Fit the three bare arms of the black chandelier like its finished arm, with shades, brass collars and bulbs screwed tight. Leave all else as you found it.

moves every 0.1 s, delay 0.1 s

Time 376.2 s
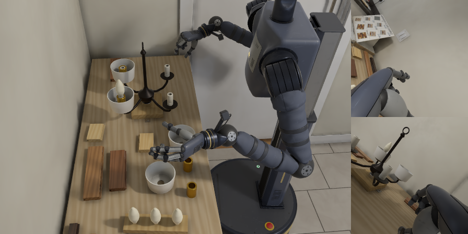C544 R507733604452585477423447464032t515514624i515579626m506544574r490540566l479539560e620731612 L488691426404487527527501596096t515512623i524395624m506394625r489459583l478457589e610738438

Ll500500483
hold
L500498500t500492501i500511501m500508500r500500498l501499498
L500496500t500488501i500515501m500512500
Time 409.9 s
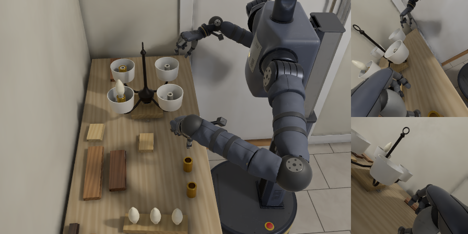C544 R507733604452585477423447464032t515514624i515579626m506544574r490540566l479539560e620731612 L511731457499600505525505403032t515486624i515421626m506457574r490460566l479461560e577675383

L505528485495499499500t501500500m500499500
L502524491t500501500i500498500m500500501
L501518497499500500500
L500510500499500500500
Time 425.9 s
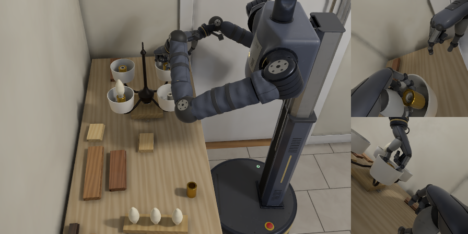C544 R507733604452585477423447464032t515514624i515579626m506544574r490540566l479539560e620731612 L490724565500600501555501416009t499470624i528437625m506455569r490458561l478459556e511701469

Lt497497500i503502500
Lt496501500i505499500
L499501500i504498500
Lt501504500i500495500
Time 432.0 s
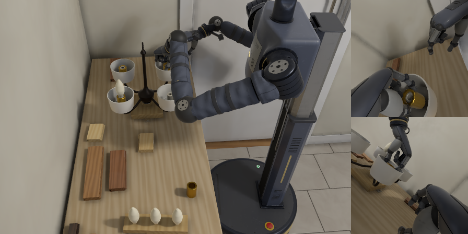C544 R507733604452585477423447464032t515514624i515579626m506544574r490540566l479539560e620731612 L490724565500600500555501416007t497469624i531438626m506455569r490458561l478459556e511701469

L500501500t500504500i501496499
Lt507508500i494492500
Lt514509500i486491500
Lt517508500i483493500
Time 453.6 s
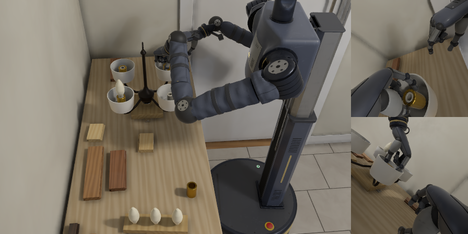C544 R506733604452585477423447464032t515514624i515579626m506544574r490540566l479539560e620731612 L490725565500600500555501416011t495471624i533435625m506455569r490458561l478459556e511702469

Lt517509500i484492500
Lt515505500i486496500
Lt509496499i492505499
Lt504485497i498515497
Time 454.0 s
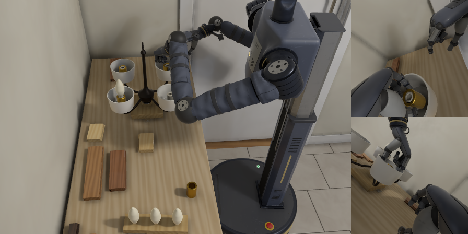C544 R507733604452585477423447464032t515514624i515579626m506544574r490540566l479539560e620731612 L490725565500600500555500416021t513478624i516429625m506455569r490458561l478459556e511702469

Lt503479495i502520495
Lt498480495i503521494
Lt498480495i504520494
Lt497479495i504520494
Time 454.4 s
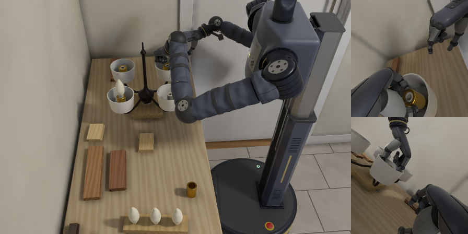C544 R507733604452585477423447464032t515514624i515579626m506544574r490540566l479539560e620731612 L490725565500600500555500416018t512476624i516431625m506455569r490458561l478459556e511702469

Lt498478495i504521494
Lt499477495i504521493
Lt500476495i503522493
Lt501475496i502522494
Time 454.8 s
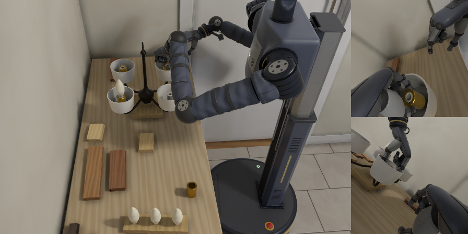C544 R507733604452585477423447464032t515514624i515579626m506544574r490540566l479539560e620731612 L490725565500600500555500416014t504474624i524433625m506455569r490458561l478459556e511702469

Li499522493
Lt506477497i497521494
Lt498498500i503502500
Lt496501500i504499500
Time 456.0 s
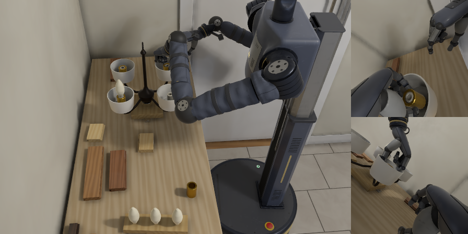C544 R507733604452585477423447464032t515514624i515579626m506544574r490540566l479539560e620731612 L490725565500600500555500416020t513477624i515430625m506455569r490458561l478459556e511702469

Lt498479495i503521495
hold
Lt498480495i504520494
Lt498479495
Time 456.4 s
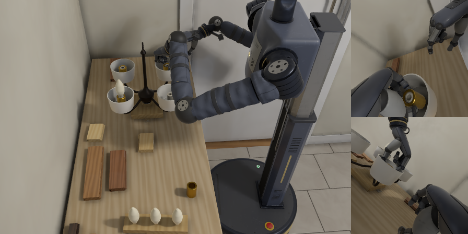C544 R507733604452585477423447464032t515514624i515579626m506544574r490540566l479539560e620731612 L490724565500600501555501416017t511476624i516432625m506455569r490458561l478459556e511702469

Lt499478495i504521493
Lt500477495i504521493
Lt501476496i503521494
Lt503475496i500522494
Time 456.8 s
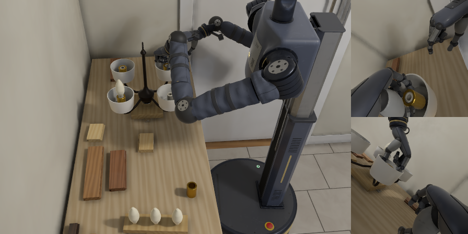C544 R507733604452585477423447464032t515514624i515579626m506544574r490540566l479539560e620731612 L490725565500600500555501416013t503473624i526435625m506455569r490458561l478459556e511702469

Li497521494
Lt497496500i503503500
Lt496499500i503500500
Lt496501500i504498500
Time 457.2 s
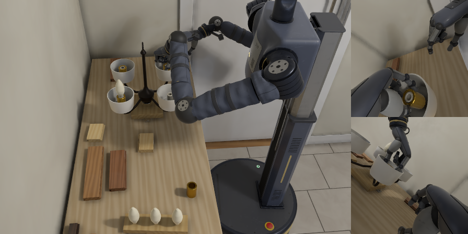C544 R507733604452585477423447464032t515514624i515579626m506544574r490540566l479539560e620731612 L490724565500600501555501416009t497470624i532438626m506455569r490458561l478459556e511702469

Lt498502500i501497500
Lt505506500i495493500
Lt513509500i487491500
Lt517509500i483492500
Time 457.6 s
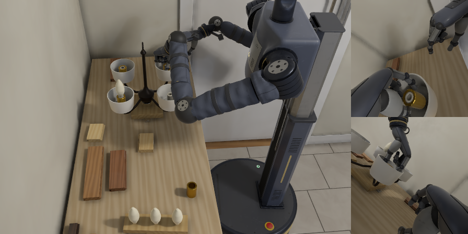C544 R507733604452585477423447464032t515514624i515579626m506544574r490540566l479539560e620731612 L490725565500600500555500416017t500475624i528431626m506455569r490458561l478459556e511702469

Lt514504499i487498499
Lt508494498i494507498
Lt504483497i500517497
Lt502479495i502520495
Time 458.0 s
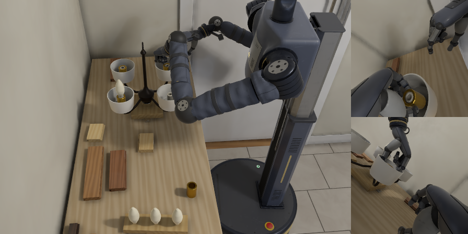C544 R507733604452585477423447464032t515514624i515579626m506544574r490540566l479539560e620731612 L490725565500600500555500416018t514476623i515431625m506455569r490458561l478459556e511702469

Lt498480496i503520495
hold
Lt497480495i504520494
Lt498479495i504520494
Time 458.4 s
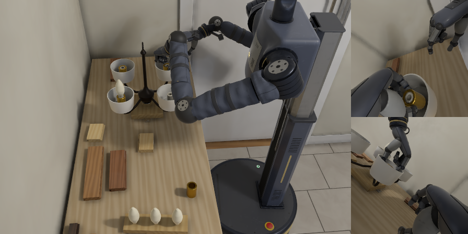C544 R507733604452585477423447464032t515514624i515579626m506544574r490540566l479539560e620731612 L490724565500600500555501416017t510475624i516432625m506455569r490458561l478459556e511702469

Lt499477495i505521493
Lt500476495
Lt502476496i501522494
Lt504476497i498521494
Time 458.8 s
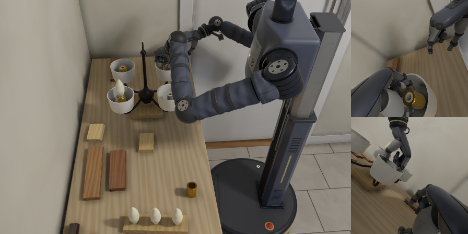C544 R507733604452585477423447464032t515514624i515579626m506544574r490540566l479539560e620731612 L490724565500600500555500416011t501471624i526435625m506455569r490458561l478459556e511702469

Li497521494
Lt497498500i504502499
Lt496501500i505499500
Lt497503500i504497500
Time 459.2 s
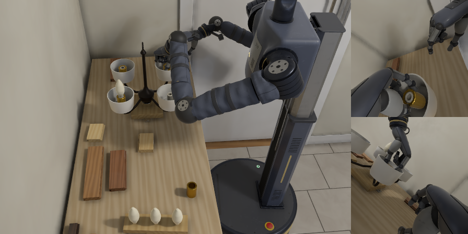C544 R507733604452585477423447464032t515514624i515579626m506544574r490540566l479539560e620731612 L490724565500600500555501416008t496469624i532438625m506455569r490458561l478459556e511702469

L500501500t502505500i498494500
Lt510508500i490492500
Lt516509500i484492500
Lt516507500i485494500
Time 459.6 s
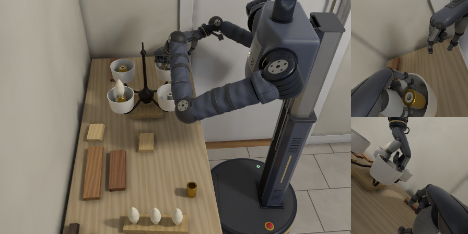C544 R507733604452585477423447464032t515514624i515579626m506544574r490540566l479539560e620731612 L490725565500600500555500416019t504477624i524430625m506455569r490458561l478459556e511702468

Lt510498499i491503499
Lt505487497i497513497
Lt503479495i502520495
Lt498480495i503521495
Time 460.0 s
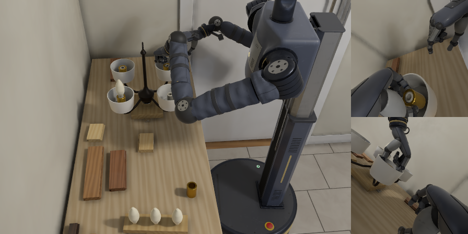C544 R507733604452585477423447464032t515514624i515579626m506544574r490540566l479539560e620731612 L490725565500600500555500416018t514476623i515431625m506455569r490458561l478459556e511702468

hold
Lt497480495i504520494
Lt499479495i505521493
Lt499478495i505521493
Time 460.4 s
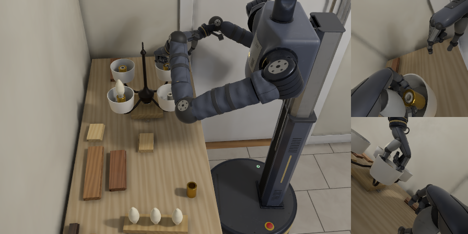C544 R507733604452585477423447464032t515514624i515579626m506544574r490540566l479539560e620731612 L490725565500600501555501416016t508475623i519433625m506455569r490458561l478459556e511702469

Lt500477495
Lt502476496i501521494
Lt503476497i499522494
hold
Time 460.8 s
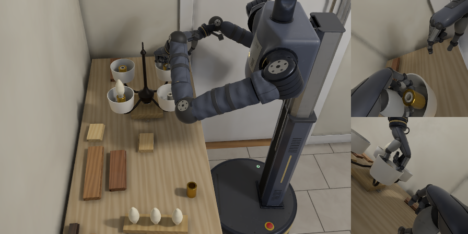C544 R507733604452585477423447464032t515514624i515579626m506544574r490540566l479539560e620731612 L490725565500600500555501417011t502471624i527436626m506455569r490458561l478459556e511702468

Lt495496499i504504499
Lt493498499i504501499
Lt493500499i505500499
Lt498503500i500497500
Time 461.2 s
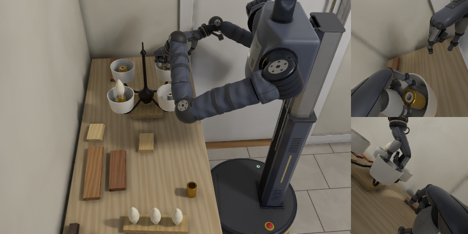C544 R507733604452585477423447464032t515514624i515579626m506544574r490540566l479539560e620731612 L490725565500600500555500417009t495470624i533437625m506455569r490458561l478459556e511702469

Lt507507500i494493500
Lt514509500i486491500
Lt517508500i484493500
L500500500t512502499i488499499
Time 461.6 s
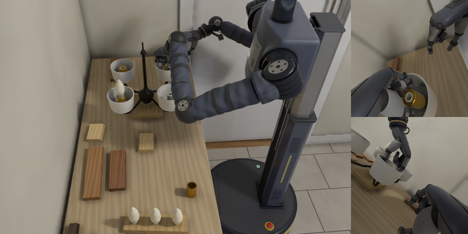C544 R507733604452585477423447464032t515514624i515579626m506544574r490540566l479539560e620731612 L490725565500600500555500416022t508478624i521428625m506455569r490458561l478459556e511702469

Lt507491498i495509498
Lt503482496i500518496
Lt502479495i502520495
Lt498481495i503520495
Lt498480495i504520495
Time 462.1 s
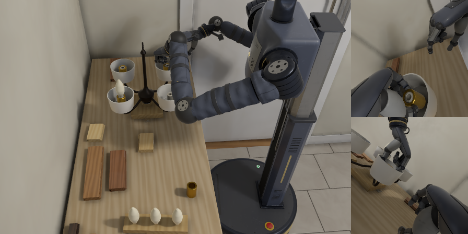C544 R507733604452585477423447464032t515514624i515579626m506544574r490540566l479539560e620731612 L490725565500600500555501416017t512475623i515432625m506455569r490458561l478459556e511702469

Lt498480495i505520494
Lt498478495i505521494
Lt497477495
Lt496476495i503522493
Lt497475495i502523493
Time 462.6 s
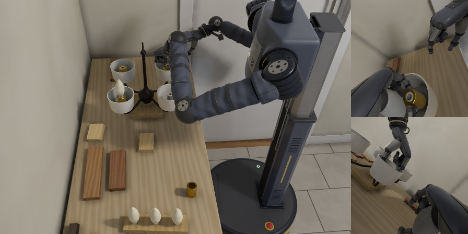C544 R507733604452585477423447464032t515514624i515579626m506544574r490540566l479539560e620731612 L490725565500600501555501417016t511475625i521432625m506455569r490458561l478459556e511702469

Lt497475496
Lt500475496i497520494
Lt500484498i498511497
Lt493493498i502500500
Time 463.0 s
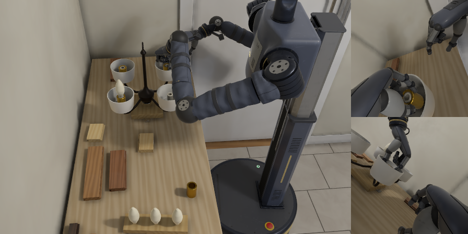C544 R507732604452585477423447464032t515514624i515579626m506544574r490540566l479539560e620731612 L492724565500600500555500416008t506472626i529443624m506455569r490458561l478459556e511702469

Lt488498498i505493501
Lt490500498i503492501
Lt500504499i496490501
Lt512508499i488490500
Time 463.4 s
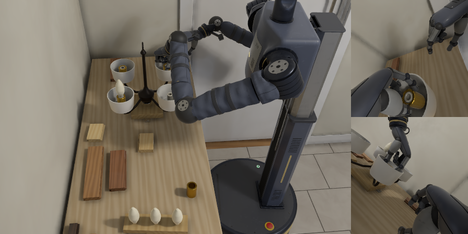C544 R506733604452585477423447464032t515514624i515579626m506544574r490540566l479539560e620731612 L490725565500600500555500416011t495471624i533436625m506455569r490458561l478459556e511702469

Lt517508499i484492500
Lt499499500i501501500
Lt502500501i499500501m500501503r500501501l500500501
Lt507502500i496499500m500501504r499500502l500500502
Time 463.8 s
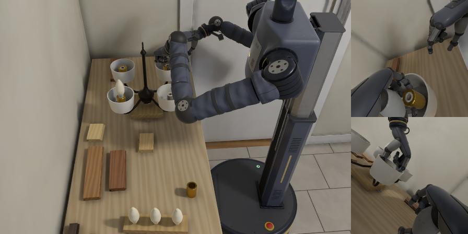C544 R507733604452585477423447464032t515514624i515579626m506544574r490540566l479539560e620731612 L490725565500600500555501416020t505477625i524429626m506455569r490458561l478459556e511702469

Lm500501504r499500502
Lr500500502
L500496500t502506500i497494500l500501501
L500489500t500506500i498494500
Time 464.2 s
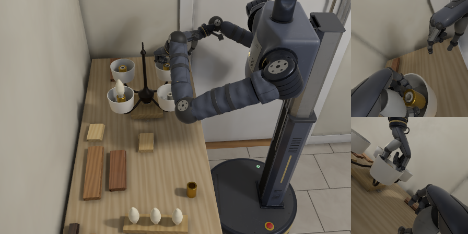C544 R507733604452585477423447464032t515514624i515579626m506544574r490540566l479539560e620731612 L490725565500600500555500416024t515480624i517427625m506456574r490458564l478459558e511702469

L501479500r500501501
L501469500l501501501
L506461501500501499500r500501501
L516457503500504498500r500501501
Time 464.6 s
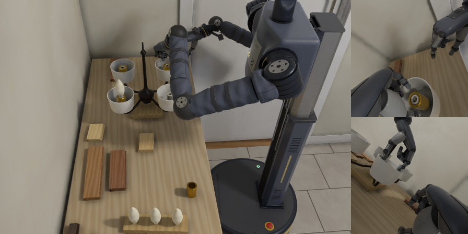C544 R507733604452585477423447464032t515514624i515579626m506544574r490540566l479539560e620731612 L491714565500600501555500416032t515485624i515421625m506456574r490459565l478461559e508696471

L524456505500506497500e488464507
L529457506500506497500e486452503
L532458503500507496500e492464507
L532458498500508495500e498481512
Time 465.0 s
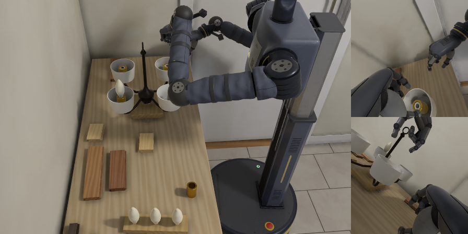C544 R507733604452585477423447464032t515514624i515579626m506544574r490540566l479539560e620731612 L502695568504600501547499412032t515486624i515421625m506456574r490460566l479461559e504680474

L524464489503507497500e498489499
L511478475508503500500e498503476
L498492462511499502500e501519458
L487503453513496504500
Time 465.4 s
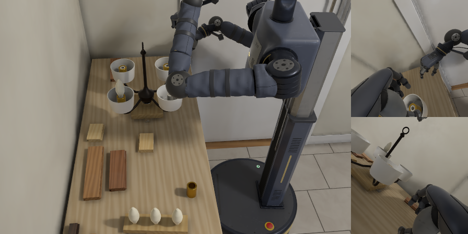C544 R507733604452585477423447464032t515514624i515579626m506544574r490540566l479539560e620731612 L510682561506600508541505409032t515486624i515421625m506456574r490460566l479461559e504681465

L482510449513495504500
L481513450513496504500
L481513451512496504500
L481513450512496504500
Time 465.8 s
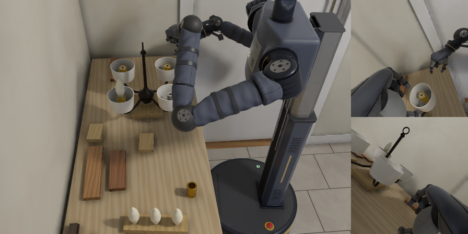C544 R506733604452585477423447464032t515514624i515579626m506544574r490540566l479539560e620731612 L502686539498596528546526415032t515486624i515421625m506456574r490460566l479461559e513696438

L482512450512496504500
L484512449512495505500
L487511448513495505500
L490510447513495504500
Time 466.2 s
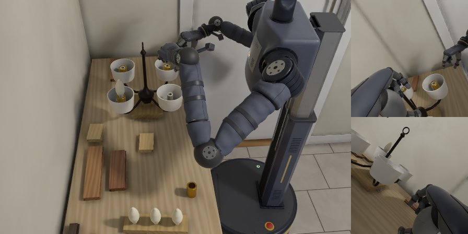C544 R506733604452585477423447464032t515514624i515579626m506544574r490540566l479539560e620731612 L495691517488588545549545425032t515486624i515421625m506456574r490460566l479461559e536706412

L493509446512495504500
L496508447509495503500
L499506448503494500500e551478465
L502504448495492496500e540465470
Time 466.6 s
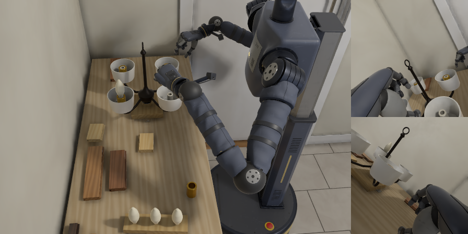C544 R507733603452585477423447464032t515514624i515579626m506544574r490540566l479539560e620731612 L492694494479580557552558437032t515486624i515421625m506456574r490460566l479461559e563700394

L505502451489492493500
L508500455488493493500e530453479
L510499458489494493500e527475489
L513498459489494493500e522503499
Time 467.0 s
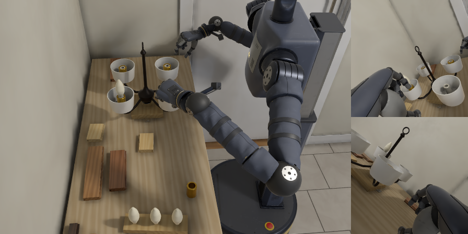C544 R507733604452585477423447464032t515514624i515579626m506544574r490540566l479539560e620731612 L495695472481588543563544436032t515486624i515421625m506456574r490460566l479461559e577684385

L515498458489493493500e519518504
L517497455489492492500
L519497453488492492500
L520498452487492492500
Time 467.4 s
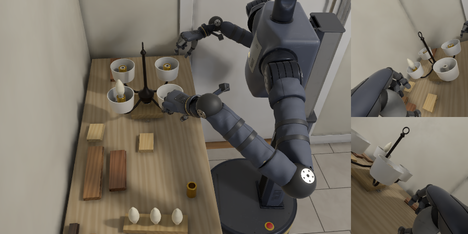C544 R507733604452585477423447464032t515514624i515579626m506544574r490540566l479539560e620731612 L502694453487595527573528438032t515486624i515421625m506456574r490460566l479461559e585692387

L520499452486491491500
L518504457486491491500
L515511463487491491500
L512524469491493493500
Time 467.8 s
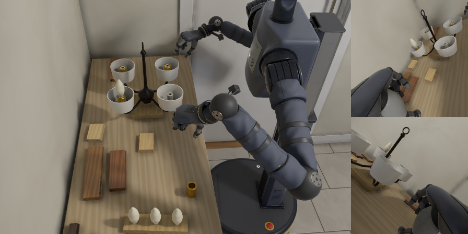C544 R507733604452585477423447464032t515514624i515579626m506544574r490540566l479539560e620731612 L511694433496600506583507444032t515486624i515421625m506456574r490460566l479461559e590695388

L510539474496496497500
L507549482498498499500e528532521
L504552492499498499500
L502553498
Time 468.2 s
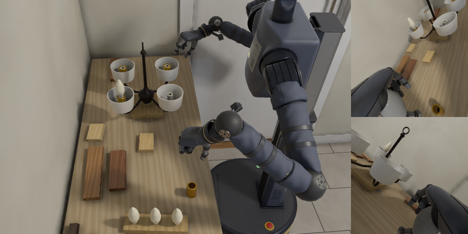C544 R507733604452585477423447464032t515514624i515579626m506544574r490540566l479539560e620731612 L515712424500600500586500448032t515486624i515421625m506456574r490460566l479461559e600708396

L500552500500499500500
L500547501500499500500
L500541501499499500500
L501531500
